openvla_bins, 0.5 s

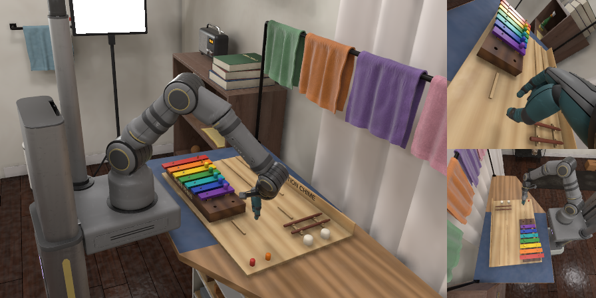R 97 193 1259, -5 89 44, -12 -45 89, 14, tips 13 21 104, 13 58 105, 6 37 62. Base. Camera 838, 4 -90 -44

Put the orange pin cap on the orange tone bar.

151 181 95 127 160 144 43 128 128 128 128 128 128 128 128 128 128 128 128
